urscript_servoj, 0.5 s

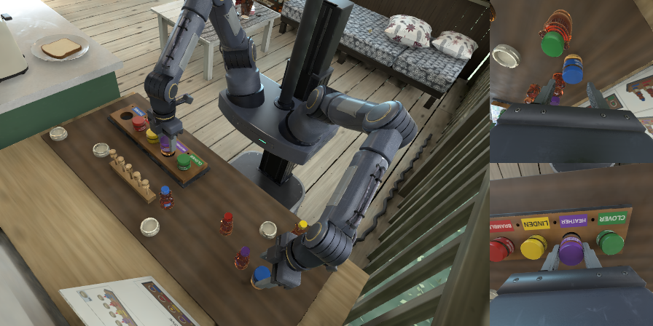R joints -30 42 -21 91 -7 54 17, 497 -107 865, 0 0 -100, -1 100 0, 43. L joints 36 46 24 61 -13 65 -78, 597 386 870, 21 -35 -91, 86 51 0, 62. Torso joints 447. Base. Camera 888 457 1577, -55 -35 -75, -66 74 13
servoj([-0.5186, 0.7271, -0.3675, 1.5959, -0.1238, 0.9402, 0.2964]) # right
rq_move(156) # right
servoj([0.6305, 0.7969, 0.4161, 1.0696, -0.2276, 1.1323, -1.3527]) # left
rq_move(111) # left
set_torso([0.447])
set_base([0.000, 0.000, 0.0000])

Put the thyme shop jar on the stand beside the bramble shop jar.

servoj([-0.5160, 0.7311, -0.3668, 1.5966, -0.1234, 0.9352, 0.2953]) # right
rq_move(177) # right
servoj([0.6389, 0.8162, 0.4123, 1.0765, -0.2305, 1.1078, -1.3627]) # left
set_base([0.000, 0.000, -0.0002])
